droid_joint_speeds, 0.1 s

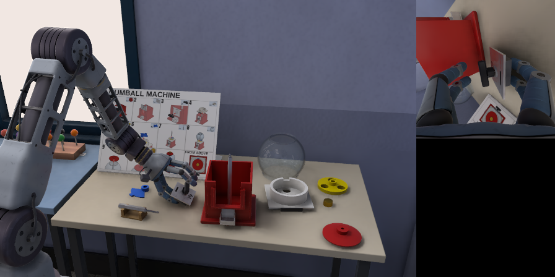R joints 8 34 119 -77 53 -29, 788 -267 50, 0 -79 -62, 9 62 -78, 75, tips 12 -43 151, 18 48 147, -18 53 145, -18 -38 146. Torso joints 271. Base. Camera -302 -575 728, 89 19 -41, 20 -98 -1

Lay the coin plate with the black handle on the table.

[-0.08, -0.02, 0.02, 0.06, 0.03, 0.02, 0.36, 0.000, 0.000, 0.000, 0.000, -0.004, 0.011, 0.000, -0.037, 0.015, 0.000, 0.000, 0.000, 0.000, 0.000, 0.000, 0.00]
